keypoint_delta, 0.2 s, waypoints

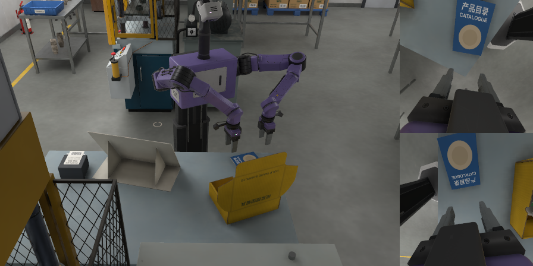R 180 1105 1495, 0 100 0, 36 0 -93, 60. L 368 1103 1564, 0 100 2, -35 -2 94, 60. Base. Camera 2047, 1 56 83, 100 -1 0

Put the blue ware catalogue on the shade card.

R500532498500500499500500499 L499534502 B500500500
